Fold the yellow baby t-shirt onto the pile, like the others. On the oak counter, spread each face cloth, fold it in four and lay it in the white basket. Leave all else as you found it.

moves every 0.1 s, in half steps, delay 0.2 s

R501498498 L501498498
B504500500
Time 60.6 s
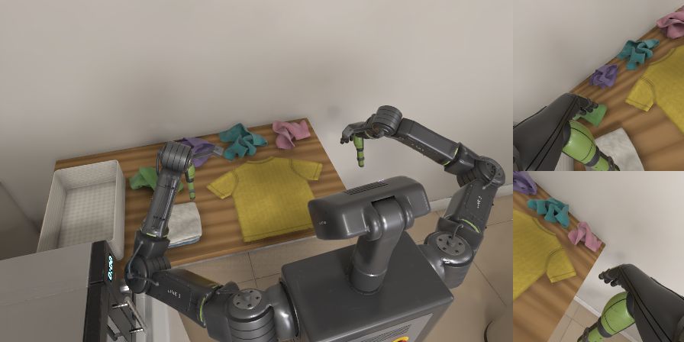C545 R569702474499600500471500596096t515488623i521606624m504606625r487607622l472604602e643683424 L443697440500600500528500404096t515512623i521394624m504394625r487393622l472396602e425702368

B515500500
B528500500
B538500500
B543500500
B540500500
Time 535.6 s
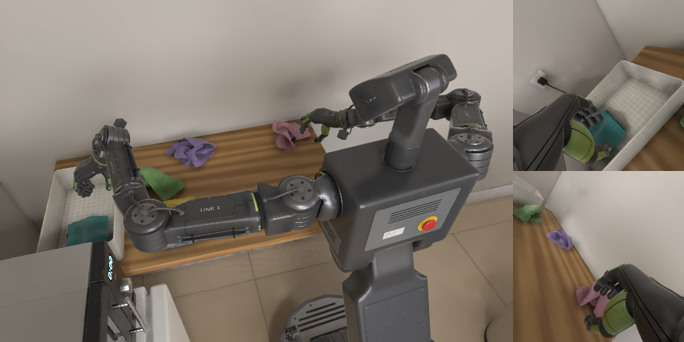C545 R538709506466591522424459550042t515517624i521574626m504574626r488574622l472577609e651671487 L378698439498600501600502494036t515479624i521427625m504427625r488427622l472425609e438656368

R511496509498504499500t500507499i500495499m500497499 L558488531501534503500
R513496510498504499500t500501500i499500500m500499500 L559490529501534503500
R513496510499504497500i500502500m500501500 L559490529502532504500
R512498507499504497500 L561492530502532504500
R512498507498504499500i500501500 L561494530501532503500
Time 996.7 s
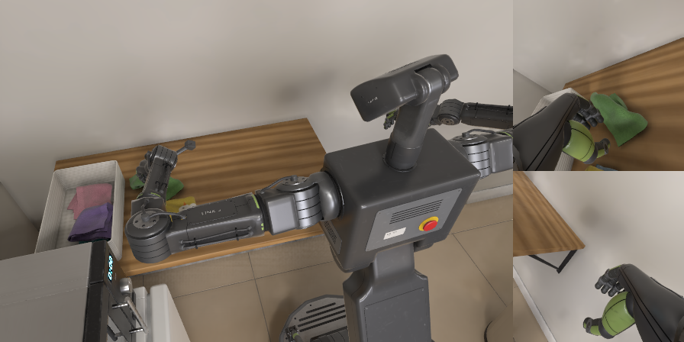C545 R615714513483596521439473574053t515513625i521580625m504580625r488581621l473583610e697656439 L414718460497600507568507427028t515474624i521431625m504430625r488430622l472428609e439657363

L502522504502494497500t500503501i500498501m500501500
L502522501501496498500
L502520501
L501520503
L502520501
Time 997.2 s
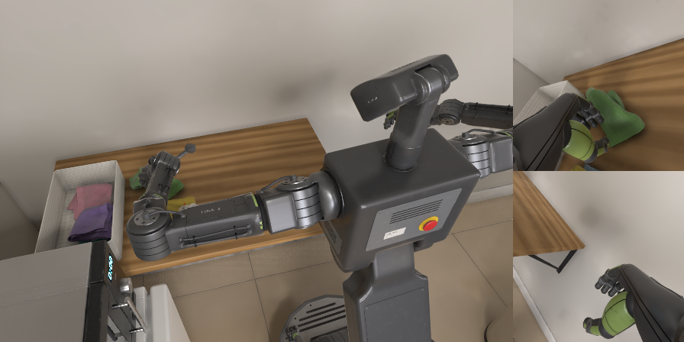C545 R615714513483596521439473574053t515513625i521580625m504580625r488581621l473583610e697656439 L414724462500600510573507432025t515472624i521432625m504431625r488431622l472428609e439659366

L501520498
L501512498
hold
hold
hold
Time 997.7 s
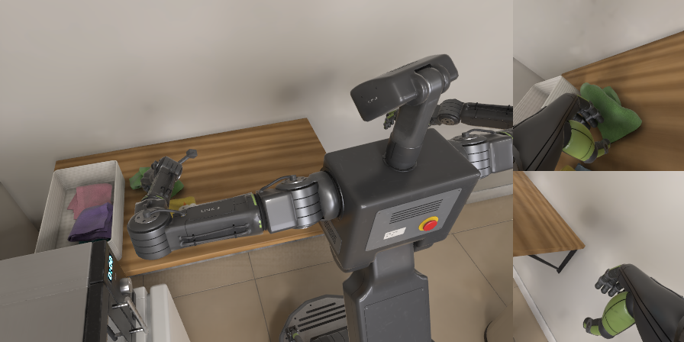C545 R615714513483596521439473574053t515513625i521580625m504580625r488581621l473583610e697656439 L414730462500600509574507433028t515475624i521431626m504431625r488431622l472428609e439661367

hold
hold
L501498498
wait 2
L502504501
L503510502499500502500
L503512502496500502500
L502512501
L502512501497500501500
L502510501497500501500
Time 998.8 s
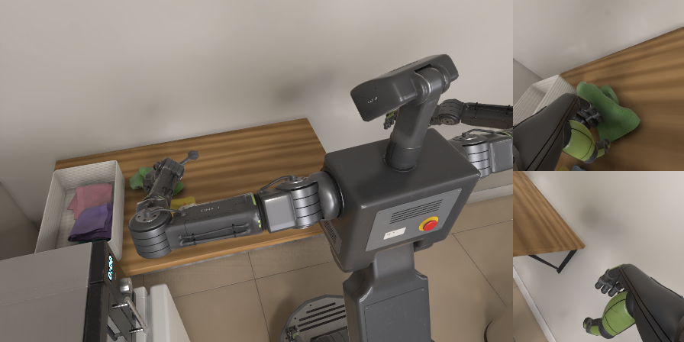C545 R615714513483596521439473574053t515513625i521580625m504580625r488581621l473583610e697656439 L414732463499600508574506433028t515475624i521431626m504431625r488431622l472428609e438662369

L502504501
hold
L501498498
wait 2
L501502498
L501506498
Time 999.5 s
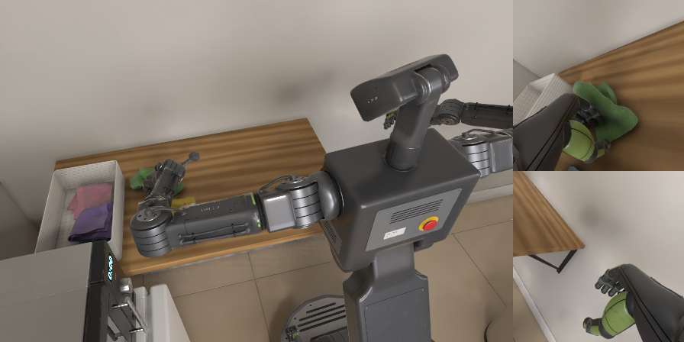C545 R615714513483596521439473574053t515513625i521580625m504580625r488581621l473583610e697656439 L414735463498600506574505433028t515475624i521431626m504431625r488431622l472428609e438663370

L501506498
L501506498
hold
hold
hold
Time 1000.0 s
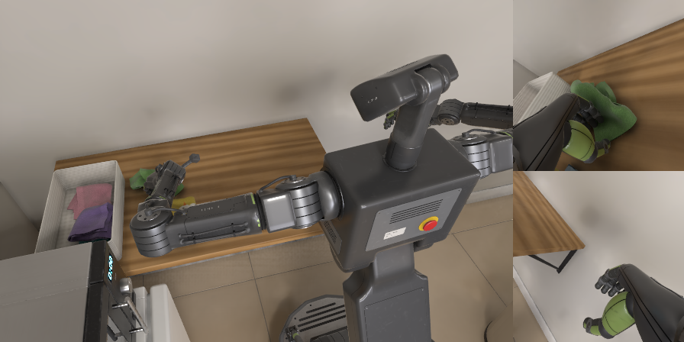C545 R615714513483596521439473574053t515513625i521580625m504580625r488581621l473583610e697656439 L414737463498600506574506433028t515475624i521431626m504431625r488431622l472428609e438664371

Lt500501500i500500499
L501500498m500499500
L501502498
hold
Li500501500m500499501
hold
Li500501501
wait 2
Lt500501500
L502500497t500496500i500506500m500505500r500506500l500505500
L506500494
L508502491t500495500i500507500m500505500r500506500l500505500
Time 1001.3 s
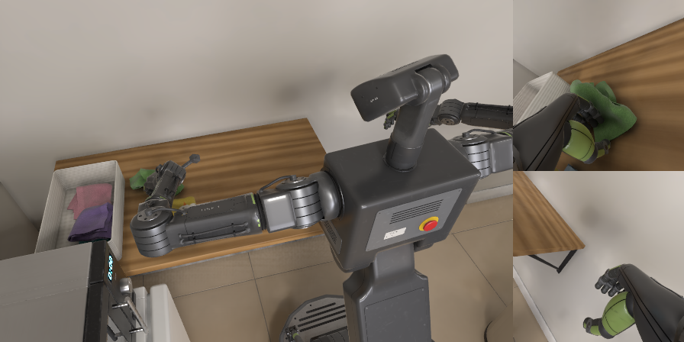C545 R615714513483596521439473574053t515513625i521580625m504580625r488581621l473583610e697656439 L414737463498600507574506433028t515475624i521432626m504431625r488431622l472428609e438664371

L508502491t500496500i500507499m500505500r500506500l501505500
L507502493t500496500i500507499m500505500r500506500l501505500
L507502493t500496500i500507499m500505500r500506500l500505500
L507502493t500496500i500505500m500505500r500506500l500505500
L507502493t500496500i500505500m500505500r500506500l500505500
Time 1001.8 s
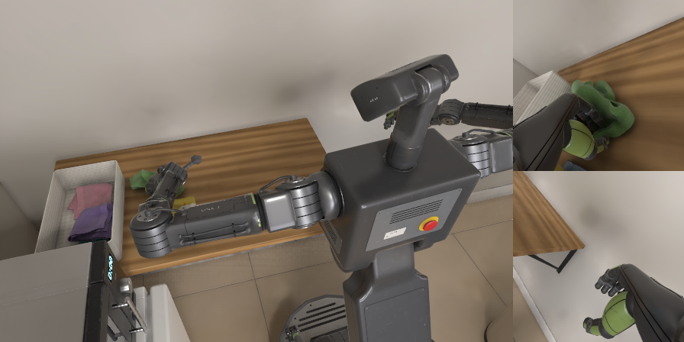C545 R615714513483596521439473574053t515513625i521580625m504580625r488581621l473583610e697656439 L415737462498600507574506433013t515469624i521441625m504439625r488441622l473437609e438663370

L507502493t500496500i500505500m500505500r500506499l500505500
L507502493t500495500i500506499m500505500r500506499l500505500
Lt500494500i500507499m500505500r500505500l500505500
Lt500493499i500507498m500505500l500505500
Lt500497499i500502499m500504500l500505500
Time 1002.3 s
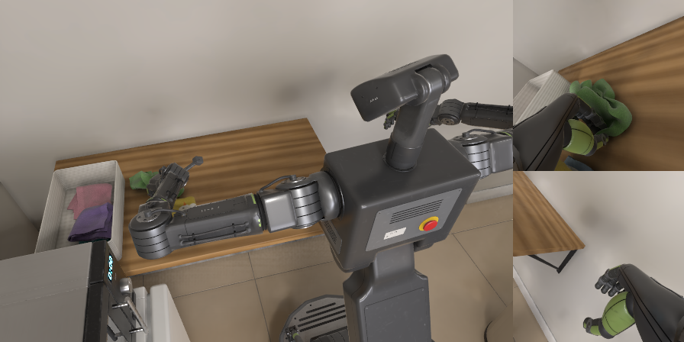C545 R615714513483596521439473574053t515513625i521580625m504580625r488581621l473583610e697656439 L417737461498600507574506433003t515465625i521447626m504446625r488450621l472444609e438663368

Lt500488496i499507497m500504498
Lt501480493i498511496m501505497
Lt502474490i498514494m501506496
hold
hold
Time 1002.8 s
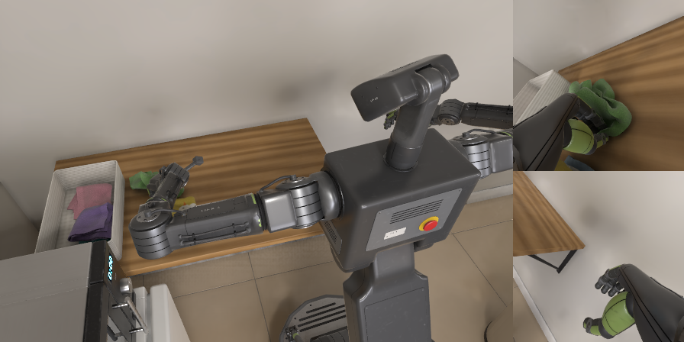C545 R615714513483596521439473574053t515513625i521580625m504580625r488581621l473583610e697656439 L417737461498600507574506433001t515464625i521448626m504448626r488453622l472451609e439663368

hold
R483496501495498504500t500505500i500495500m500495500r500495500l500490500 L501482503499502502500
R467494503492498509500 L500460507
R462494505489498510500t500505500i500495500m500495500r500495500l500497500 L498448511500502504500
R462494505489500510500t500505500i500495500m500495500r500495500l500499500 L501446510500504504500
R462494505489500510500t500505500i500495500 L501446510500504504500
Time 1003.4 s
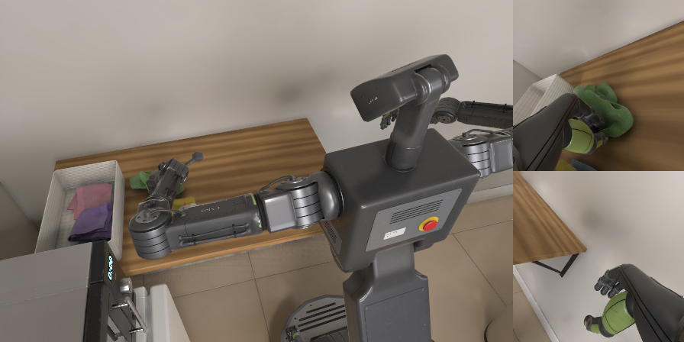C545 R610714513479596517439474575044t515517625i521576625m504576625r488576621l473574610e696657442 L416731462497600506573506432001t515463625i521447626m504447626r488453622l472451609e439662368

R463494503489498510500t500503499i500499500m500499500r500497500 L499448509500504504500
R463494503489498510500t500509498i500496499m500497499 L501448510500504507500
R463494503490500508500t500501500i500499500m500499500 L503448511500506507500
R463492503490500508500 L504446512499508506500
R463494503489500510500 L504448512498508508500
